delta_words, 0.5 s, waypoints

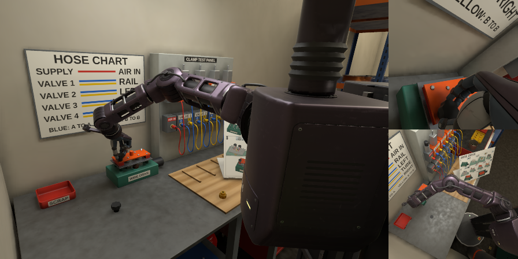R -283 374 806, 1 100 0, 23 0 97, 26, tips 13 21 104, 20 59 105, 5 59 105, -8 34 55, -18 33 50. Base. Camera 497, 1 30 95, 100 -4 0

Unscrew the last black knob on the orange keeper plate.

R right 0 tipnear 1 ccw 60 tipleft 1 close 16t500513497i499494499m500493498r500500496l501500497 B500500500
